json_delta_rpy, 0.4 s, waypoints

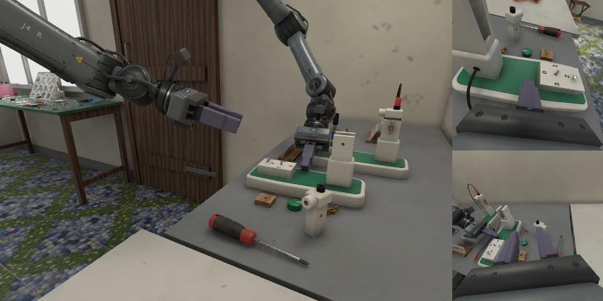R 283 -173 1012, 88 34 -34, 36 -93 0, 37. L 376 62 852, 3 -82 -57, -100 -3 -1, 0. Base. Camera 530 -627 1127, -48 82 -32, 87 50 -2

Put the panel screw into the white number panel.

{"right": {"position": {"x": -1.5, "y": 42.0, "z": 42.4}, "rotation": {"roll": -0.4, "pitch": 1.4, "yaw": 17.1}, "grip": 0.34}, "left": {"position": {"x": -4.5, "y": 2.0, "z": -7.8}, "rotation": {"roll": 1.1, "pitch": 0.4, "yaw": 0.0}}, "base": {"forward": -0.1, "left": 0.1, "turn_left": 0.0}}
